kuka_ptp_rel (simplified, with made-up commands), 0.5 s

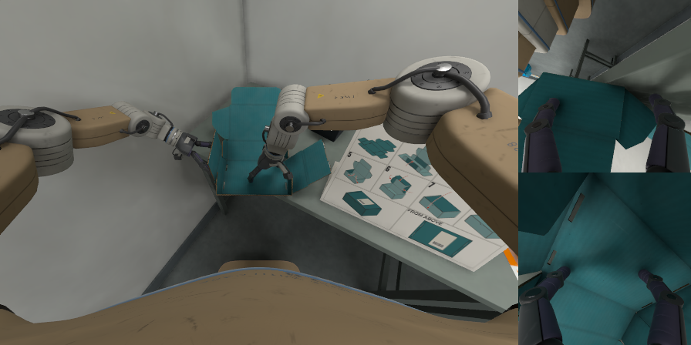R joints 92 -2 -111 75 -59 -3 45, 447 -21 18, 20 14 -97, -56 83 1, 103, tips 0 -60 146, 0 59 147. L joints 81 24 -119 46 -22 62 -28, 487 147 36, -12 -80 -59, 97 2 -22, 126, tips 0 75 145, 0 -77 145. Torso joints 519. Base. Head 0 55. Camera 91 2 528, 57 0 -82, 0 -100 0

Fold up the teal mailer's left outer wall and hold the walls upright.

R: PTP_REL {A1 0.02, A2 -0.03, A3 0.03, A4 0.10, A5 -0.06, A6 -0.07, A7 0.12}
R: GRIP(107.7)
L: PTP_REL {A1 -2.17, A2 -7.85, A3 -5.43, A4 -12.40, A5 5.50, A6 11.23, A7 -2.45}
L: SET_thumb({thumb_x 0.0, thumb_y 5.2, thumb_z -2.5})
L: SET_index({index_x 0.0, index_y -6.9, index_z -3.4})
